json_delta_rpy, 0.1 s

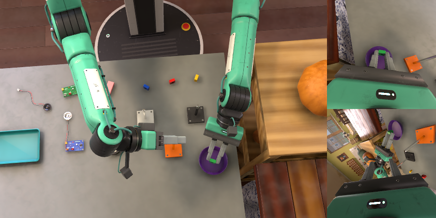R 677 37 1047, 1 87 -48, -29 -46 -84, 44. L 720 154 905, 70 -35 -63, -45 -89 0, 19. Camera 894 -16 2095, -28 3 -96, 12 99 -1

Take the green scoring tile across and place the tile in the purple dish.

{"left": {"position": {"x": 1.0, "y": -0.1, "z": -4.1}, "grip": 0.00}}
